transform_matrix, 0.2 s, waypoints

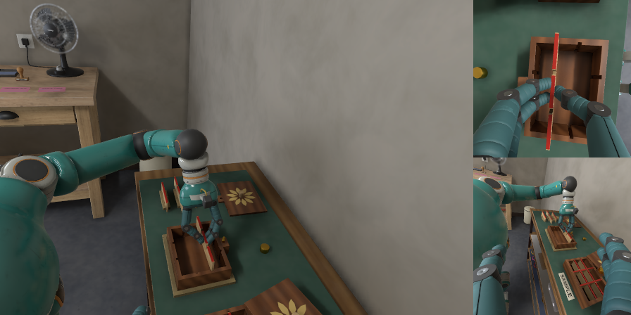R 243 -207 1122, 36 88 -29, 92 -28 28, 126, tips 0 -75 146, 12 74 147, -12 74 147. L 473 85 936, 10 -34 -93, -99 -3 -10, 0, tips 0 9 144, 12 -7 146, -12 -7 146. Base. Camera 311 -433 1481, 34 80 -50, 94 -33 11
right matrix: -0.169 0.916 0.364 0.243 0.370 -0.283 0.885 -0.207 0.914 0.284 -0.291 1.122; gripper: 0.126; thumb: 0.000 -0.075 0.146; index: 0.012 0.074 0.147; middle: -0.012 0.074 0.147
left matrix: 0.000 -0.995 0.103 0.473 -0.940 -0.035 -0.340 0.085 0.342 -0.097 -0.935 0.936; gripper: 0.000; thumb: 0.000 0.009 0.144; index: 0.012 -0.007 0.146; middle: -0.012 -0.007 0.146
base: 0.000 0.000 0.000

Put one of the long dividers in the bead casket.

right matrix: -0.169 0.916 0.364 0.243 0.370 -0.283 0.885 -0.207 0.914 0.284 -0.291 1.121
left matrix: -0.001 -0.995 0.103 0.473 -0.936 -0.035 -0.350 0.086 0.352 -0.097 -0.931 0.933; thumb: 0.000 -0.011 0.133; index: 0.012 0.009 0.138; middle: -0.012 0.009 0.138
